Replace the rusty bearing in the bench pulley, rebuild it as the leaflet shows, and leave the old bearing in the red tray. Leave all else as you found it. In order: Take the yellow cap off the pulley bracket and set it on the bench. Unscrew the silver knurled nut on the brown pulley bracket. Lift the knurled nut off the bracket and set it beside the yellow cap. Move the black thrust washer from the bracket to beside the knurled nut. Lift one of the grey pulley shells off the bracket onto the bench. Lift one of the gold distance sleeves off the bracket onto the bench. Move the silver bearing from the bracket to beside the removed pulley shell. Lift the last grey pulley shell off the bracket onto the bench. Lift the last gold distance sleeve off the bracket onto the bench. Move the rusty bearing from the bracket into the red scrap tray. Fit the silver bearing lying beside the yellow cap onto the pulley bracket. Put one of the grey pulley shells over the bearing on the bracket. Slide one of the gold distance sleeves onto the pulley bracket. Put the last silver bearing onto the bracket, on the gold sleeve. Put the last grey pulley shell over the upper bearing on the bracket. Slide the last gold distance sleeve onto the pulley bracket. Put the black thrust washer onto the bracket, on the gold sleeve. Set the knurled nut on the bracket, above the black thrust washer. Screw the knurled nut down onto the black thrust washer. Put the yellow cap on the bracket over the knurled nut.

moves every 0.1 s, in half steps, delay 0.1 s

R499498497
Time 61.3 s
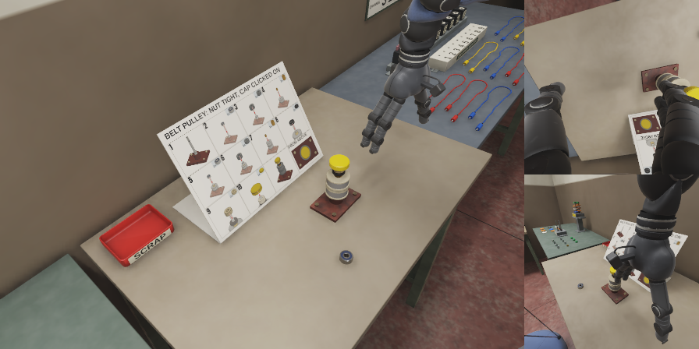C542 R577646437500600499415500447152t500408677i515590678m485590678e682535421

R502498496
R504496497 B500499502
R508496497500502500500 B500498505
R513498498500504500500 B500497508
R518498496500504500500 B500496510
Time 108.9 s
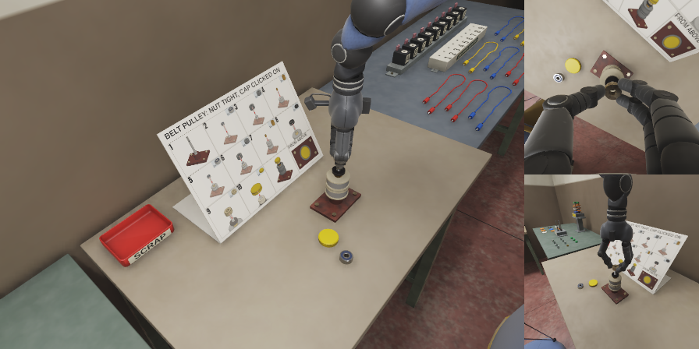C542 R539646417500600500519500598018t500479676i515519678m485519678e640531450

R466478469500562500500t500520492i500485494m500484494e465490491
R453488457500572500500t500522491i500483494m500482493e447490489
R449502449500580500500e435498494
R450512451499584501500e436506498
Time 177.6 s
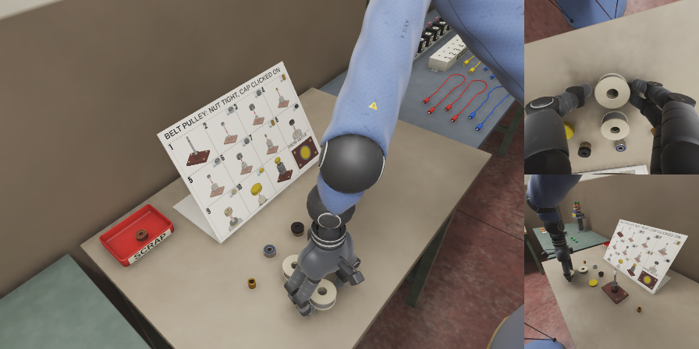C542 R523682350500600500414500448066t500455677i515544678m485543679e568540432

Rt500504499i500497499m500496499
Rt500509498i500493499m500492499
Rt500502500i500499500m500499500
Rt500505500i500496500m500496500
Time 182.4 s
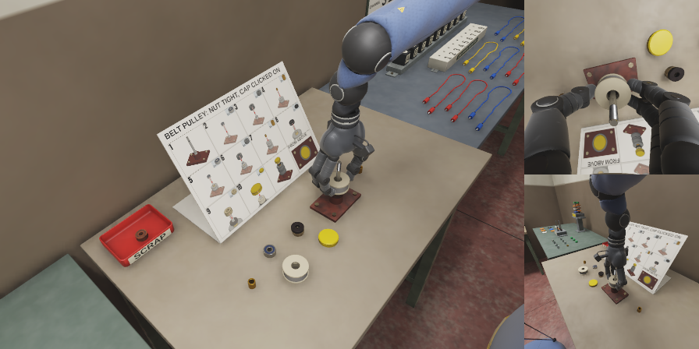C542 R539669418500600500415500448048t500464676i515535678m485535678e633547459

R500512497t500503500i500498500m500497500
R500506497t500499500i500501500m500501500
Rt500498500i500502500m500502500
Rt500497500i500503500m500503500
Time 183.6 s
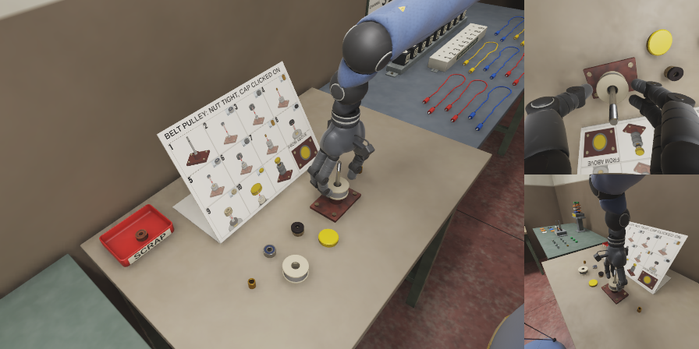C542 R540666418500600500415500448061t500457677i515541678m485541678e634546459

R500406497t500512500i500488500m500488500e528464480
R500412497t500512500i500488500m500488500e524466479
R499434493t500502500i500499500m500498500
R495454480t500507498i500495499m500494498
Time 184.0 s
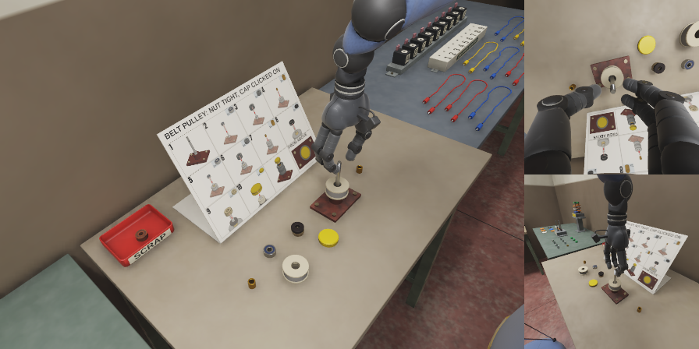C542 R540648418499600500415499448031t500473677i515526678m485526678e640538454

R487470453t500501500i500499500m500499500
R477478424t500506499i500495499m500494499e454472479
R465486402t500509497i500493498m500492498e433468474
R454490396t500500501i500500501m500499500e421472472
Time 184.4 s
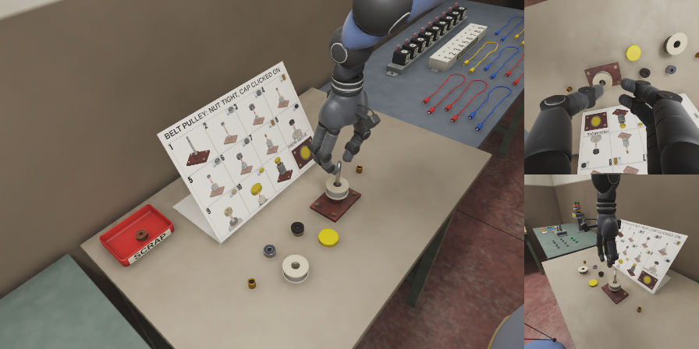C542 R536643407500600500414500448024t500476676i515524677m485523678e635532450

R446498398t500503500i500497500m500497500e412480472
R440504401t500496502i500501501m500503501e405484470
R434510406m500502501e400490467
R427514410m500502501e396496465
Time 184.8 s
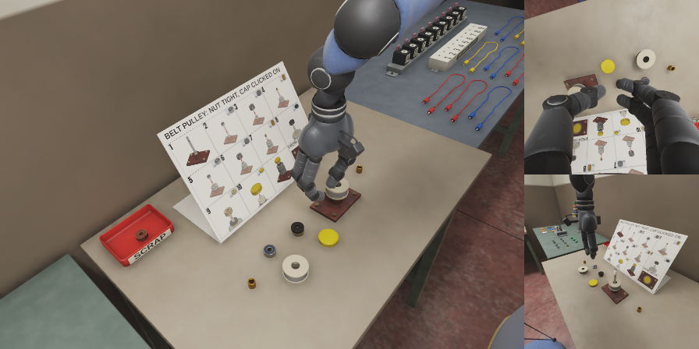C542 R524643386501600501415501448020t500479676i515521677m485521677e615526443

R422520417e396506465
R418528421e393512462
R416536431e394520464
R414542438e396526465
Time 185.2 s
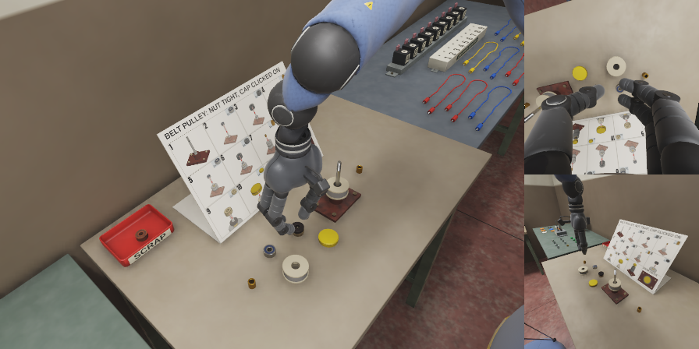C542 R507648370501600501414501448023t500477676i515522677m485522678e592525434

R415554448e398536468
R421566458e405546473
R439574471e423550483
R458574484e441550494
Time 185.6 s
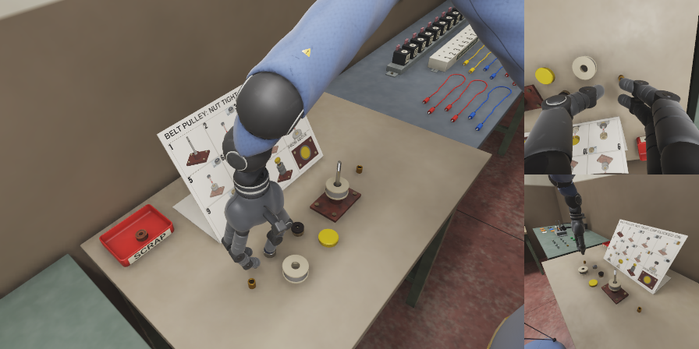C542 R490660360501600500415501448023t500477676i515522677m485522678e569531425

R479558492e463540504
R492536497
R499516499
R501508499
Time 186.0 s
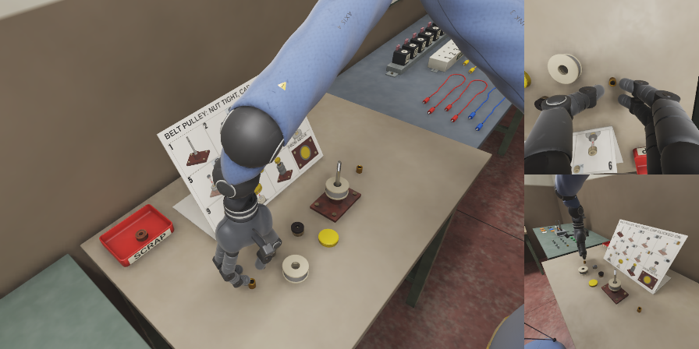C542 R486671359500600500414500448023t500477676i515522677m485522678e560538424

hold
hold
hold
R500512497
R500528497
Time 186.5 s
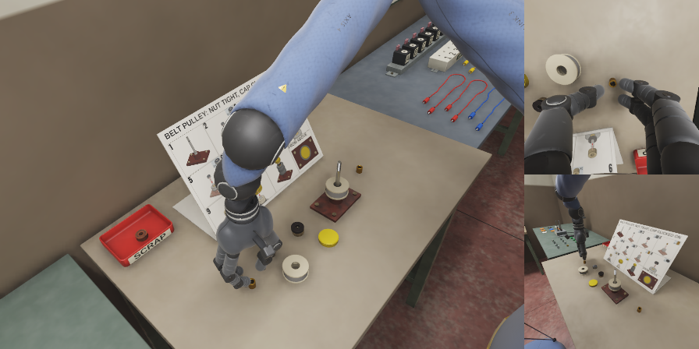C542 R486672359500600500415500448023t500477676i515522677m485522678e560539425

R500540497
R500540497e483524505
R503530497
R503516497t500503501i500497501m500496500
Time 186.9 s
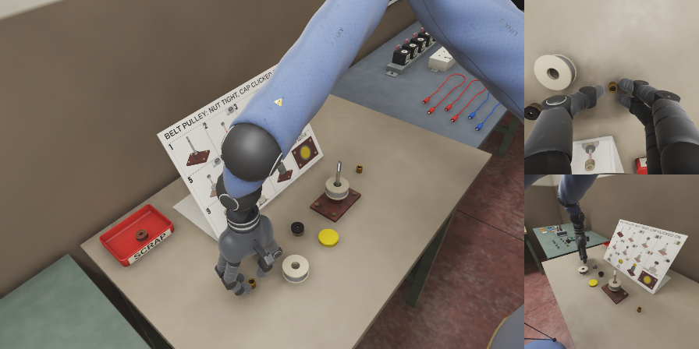C542 R486680359500600500415500448023t500477676i515522677m485522678e557544426

R500506497t500504501i500496501m500495500
R500502497t500504500
Rt500504499i500497499m500497499
Rt500504500i500496500m500497500
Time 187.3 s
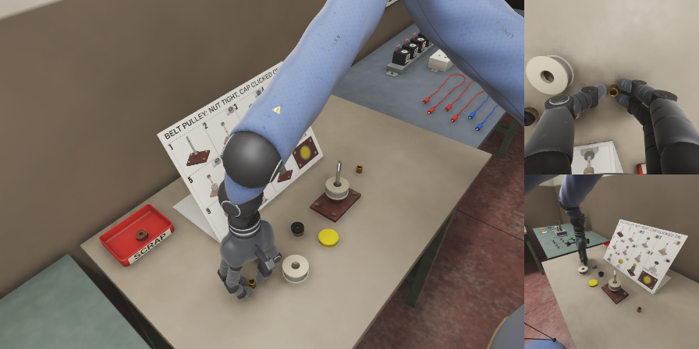C542 R486682359500600500414500448016t500480677i515519678m485518678e556545426

Rt500505500i500494500m500495500
Rt500505500
Rt500505500i500494500m500495500
Rt500500499i500494500m500500499
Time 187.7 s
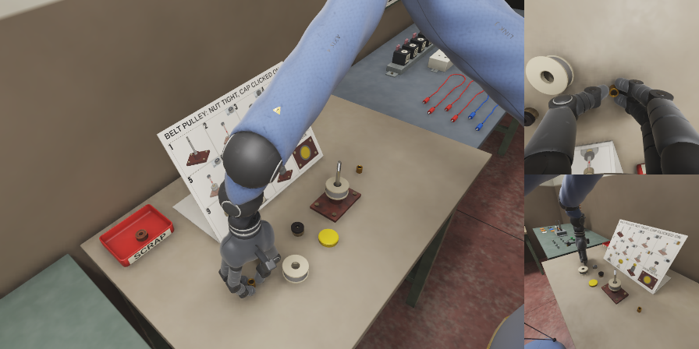C542 R486682359500600500414500448007t500485677i515514678m485515678e556545426

Rt500502499i500498499m500498499
Rt500505497i500497498m500496498
Rt500508498m500495499
Rt500507498
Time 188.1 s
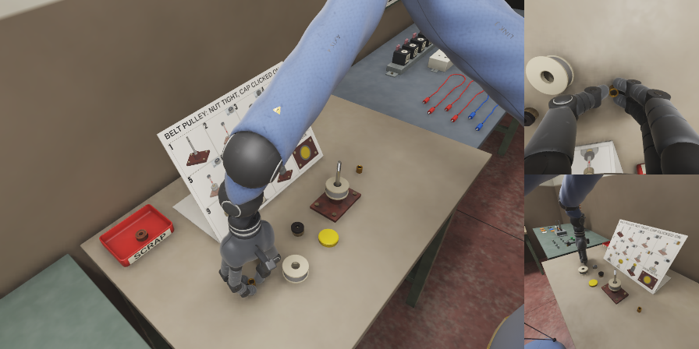C542 R486682359500600500414500448005t500485677i515512678m485514678e556545426

Ri500496498
Rt500505498m500495498
hold
hold
